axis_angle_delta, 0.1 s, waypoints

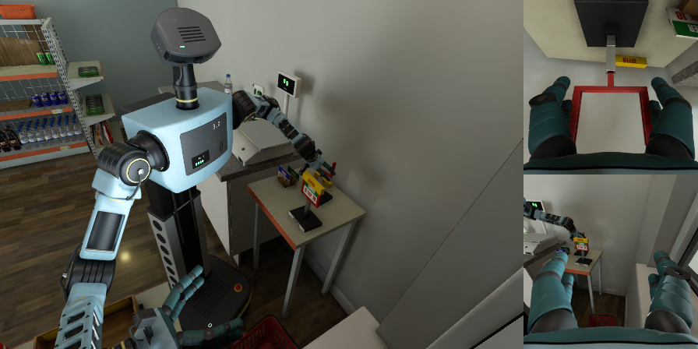R 430 -334 394, 29 95 -7, 96 -29 5, 112, tips 19 -66 131, 19 66 131, -19 66 131, -19 -66 131. L 352 495 179, 23 61 -76, -94 35 0, 108, tips 19 62 131, 19 -62 132, -19 -65 130, -19 65 130. Base. Camera 606 -491 865, -40 69 -60, 84 54 5

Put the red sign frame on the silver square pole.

right position: 0.0 0.0 0.0
left position: 0.0 0.0 -1.5; rotation: -0.85 0.53 -0.08 1.5; gripper: 10.9; thumb: 0.0 0.0 0.0; index: 0.0 0.0 0.0; middle: 0.0 4.5 0.3; ring: 0.0 -4.5 0.3
base: 0.1 0.0 0.0
